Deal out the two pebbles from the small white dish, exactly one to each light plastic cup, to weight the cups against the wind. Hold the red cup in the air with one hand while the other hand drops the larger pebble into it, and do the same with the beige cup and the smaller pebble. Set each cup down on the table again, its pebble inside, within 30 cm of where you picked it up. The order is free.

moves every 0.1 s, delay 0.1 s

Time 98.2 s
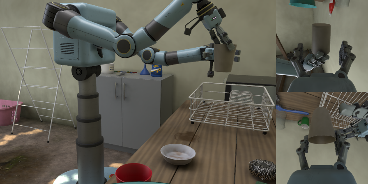C512 R585504462556583497507499600077e492502488 L584510474492500400600501492104e522517575

R463524480
R459528494
R458531504
R457532508
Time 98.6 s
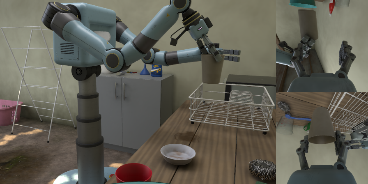C512 R570514455557582496507500600077e483516482 L584510474492500400600501492104e522517575

R457531508500499501500
R457531508
R458533508
R460535508
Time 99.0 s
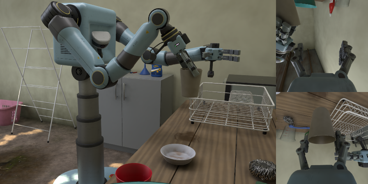C512 R552528458556583496506500600077e469533483 L584510474492500400600501492104e522517575

R465538507
R471543506
R479544504
R487541503
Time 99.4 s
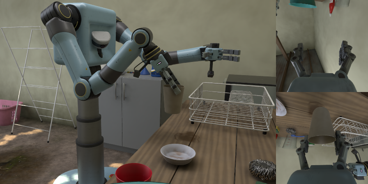C512 R538545460556583497506500600077e451546485 L584510474492500400600501492104e522517575

R494535502
R497528501
R499521501
R499515500
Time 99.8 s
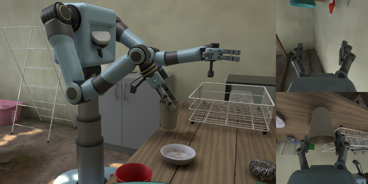C512 R536559460556583497506500600077e441551489 L584510474492500400600501492104e522517575

R499512500
R500510500
R500508501
hold
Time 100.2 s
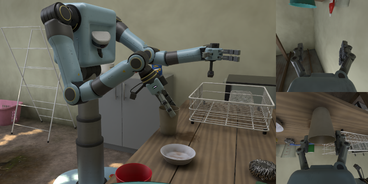C512 R536564460556583497506500600077e438553490 L584510474492500400600501492104e522517575

R499501500
hold
hold
R500499500500499500527
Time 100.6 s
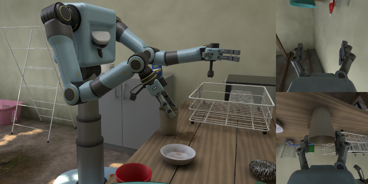C512 R536565461556583497506499600077e438553490 L584510474492500400600501492104e522517575

hold
hold
hold
hold
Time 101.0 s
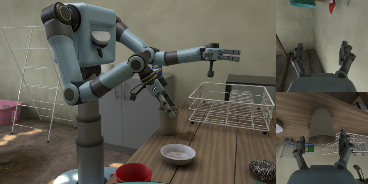C512 R536565460556583497505499600104e438553490 L584510474492500400600501492104e522517575

hold
R500496500
R500490500
R499482500
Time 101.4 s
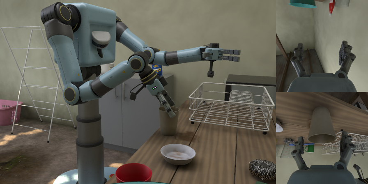C512 R536564460556583497505499600104e438553490 L584510474492500400600501492104e522517575

R498476499
R494468495
R487461488
R480459480
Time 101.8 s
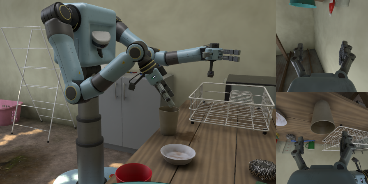C512 R534552459556583497505500600104e441551486 L584510474492500400600501492104e522517575

R473463473
R472469472
R475476476
R483484484
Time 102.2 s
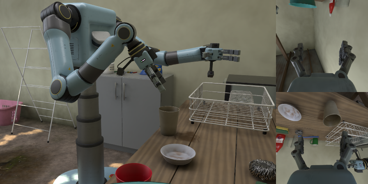C512 R523538448556583497506500600104e434543466 L584510473492500400600501492104e522517575

R493492493
hold
hold
hold
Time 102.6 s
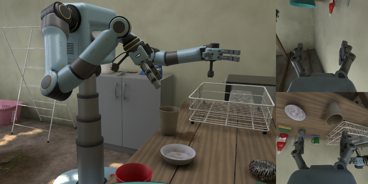C512 R521535445556583497506499600104e429539458 L584510474492500400600501492104e522517575

hold
hold
hold
hold
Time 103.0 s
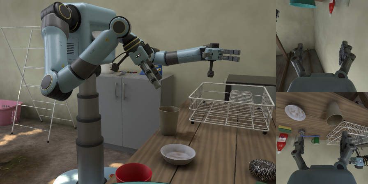C512 R521535445556583497506499600104e429539458 L584510474492500400600501492104e522517575

hold
hold
hold
hold
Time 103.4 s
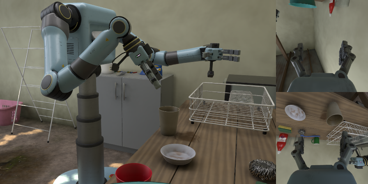C512 R521535445556583497506499600104e429539458 L584510474492500400600501492104e522517575

hold
hold
hold
hold
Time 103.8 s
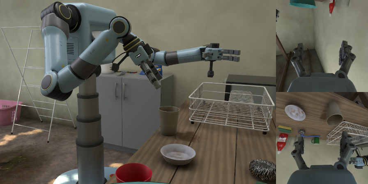C512 R521535445556583497506499600104e429539458 L584510474492500400600501492104e522517575

done
